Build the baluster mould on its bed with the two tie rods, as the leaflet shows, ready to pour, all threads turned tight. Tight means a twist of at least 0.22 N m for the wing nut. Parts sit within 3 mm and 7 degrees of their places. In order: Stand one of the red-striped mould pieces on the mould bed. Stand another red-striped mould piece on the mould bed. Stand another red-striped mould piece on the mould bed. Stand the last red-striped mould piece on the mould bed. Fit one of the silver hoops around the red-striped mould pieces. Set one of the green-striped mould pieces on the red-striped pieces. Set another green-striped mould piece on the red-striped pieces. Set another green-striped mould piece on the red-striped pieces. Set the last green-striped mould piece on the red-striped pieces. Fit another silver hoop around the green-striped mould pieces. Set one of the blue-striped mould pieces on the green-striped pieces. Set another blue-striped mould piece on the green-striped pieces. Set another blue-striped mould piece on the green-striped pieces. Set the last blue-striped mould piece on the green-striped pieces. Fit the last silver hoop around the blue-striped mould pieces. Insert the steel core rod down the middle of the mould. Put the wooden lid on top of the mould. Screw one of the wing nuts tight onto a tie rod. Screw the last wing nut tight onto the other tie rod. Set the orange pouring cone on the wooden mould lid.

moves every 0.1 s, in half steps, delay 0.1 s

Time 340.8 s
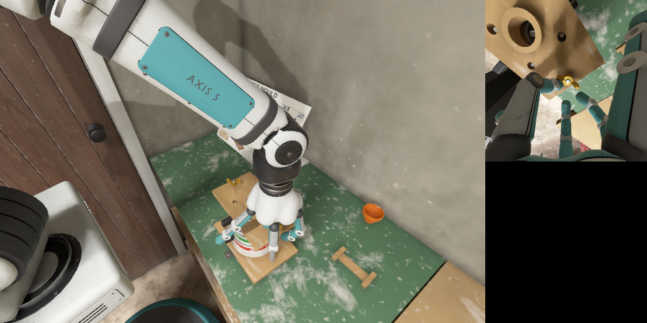C541 R510614322500600500553500415033t500478645i613463629m516521646r485521647l389464631e438484301

R548498510500456500500t500496502l498499498
R544498491501456498500t500498501
R531500475501456498500t500501500
R510500466500456500500l499500499
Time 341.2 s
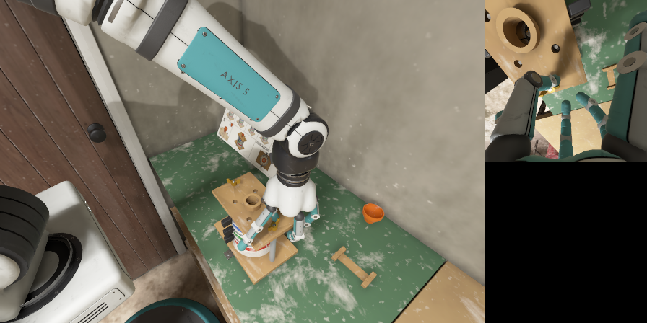C541 R519614325500600500578500437038t500470648i613463629m516521646r485521647l388463630e444486303

R491500466500456500500t500505499
R469500475500454500500t500504499
R458498494500454500500
R460500517500456500500t500499500
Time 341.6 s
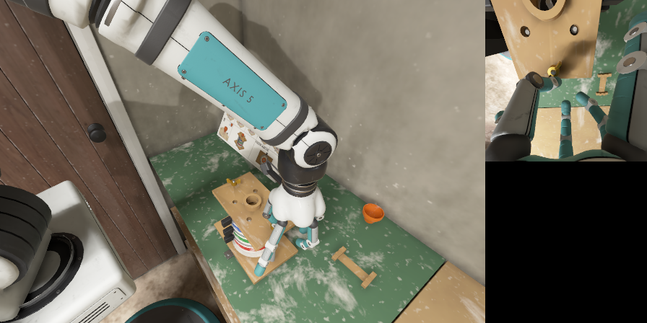C541 R519614320500600500594500466035t500476647i613463629m516521646r485521647l389464631e443486301

R469502537500456500500
R485502548499456502500t500495501
R504500548500456500500
R523498541500456500500t500496501
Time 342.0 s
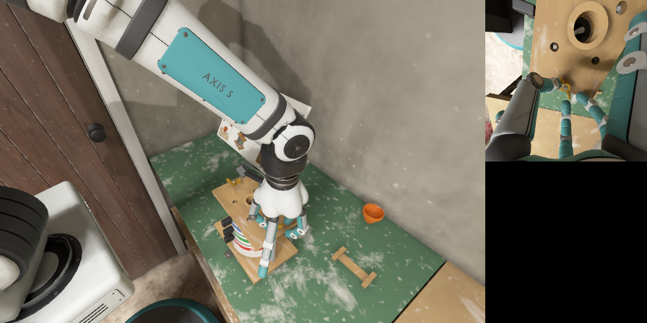C541 R513615326500600500600500498035t500476646i613463629m516521646r485521647l389464631e440485302

R533498526500456500500t500499500
R536498504500456500500
R530500487501456498500t500504499
R515500469501456498500t500505498
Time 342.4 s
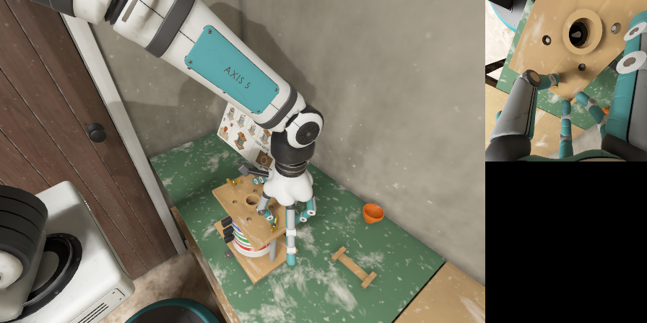C541 R518615332499600500595501531039t500469648i613463629m516521646r485521647l389464631e445487305

R497500457500456500500t500504499
R474498466500456500500
R460500481500456500500
R451500501500458500500t500496502
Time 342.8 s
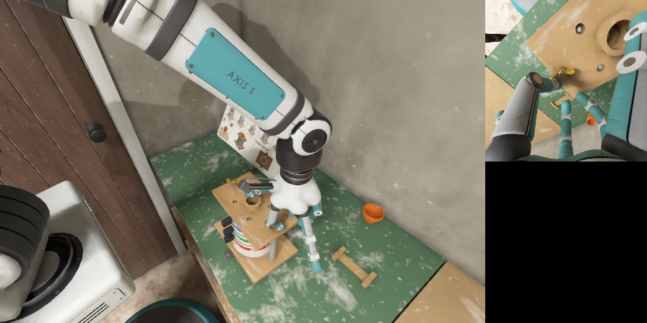C541 R519614327500600500580500559033t500478645i613463629m516521646r485521647l389464631e444487303

R452500521500462500500t500495502
R469500537500468500500t500495502
R486500543500474500500
R509500537500482500500
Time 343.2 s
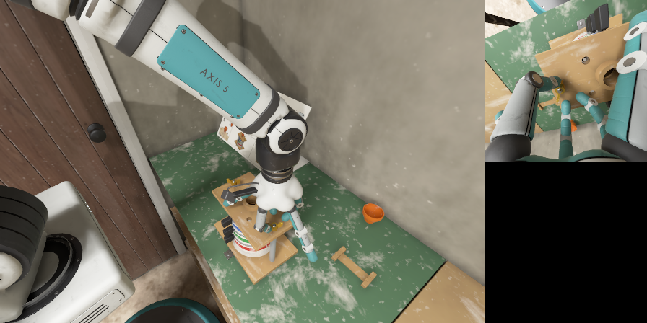C541 R511615330500600500560500580037t500473647i613463629m516521646r485521647l389464631e439485304

R526500526500488500500
R527500513t500504499
R522496503t500505498
R515486495t500505498
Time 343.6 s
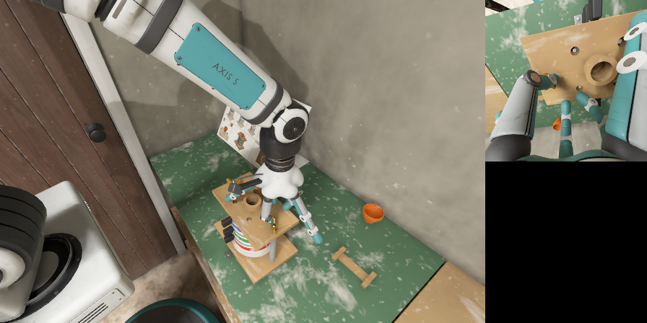C541 R514615337500600499552501585039t500470648i613463629m516521646r485521647l389464631e442486307

R508474496503498499500t500505498
R501474496501494498500
R496482492500490500500
R492490487500476500500
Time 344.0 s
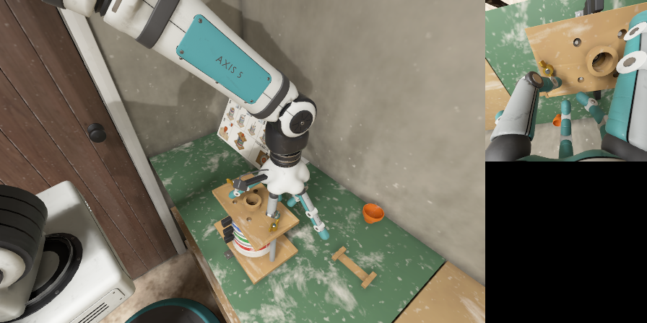C541 R516611336500600500550500586035t500475646i613463629m516521646r485521647l389464631e441486306

R490496482500460500500t500499500
R485498476500444500500
R484498473500434500500
R483498472500432500500
